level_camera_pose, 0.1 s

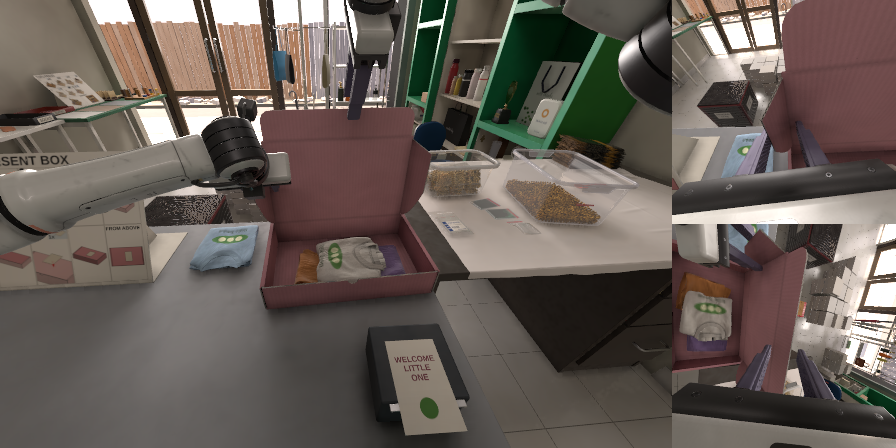R 32 85 527, -8 82 56, -10 -57 82, 48. L -168 259 500, -16 61 78, 98 0 20, 44. Base. Head -6 36. Camera 1249, 0 59 81, 100 0 0
R508521382492582556490443582048 L458565375484561578598500520044 B500500500 E500500

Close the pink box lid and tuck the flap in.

R508524384493582557490443581045
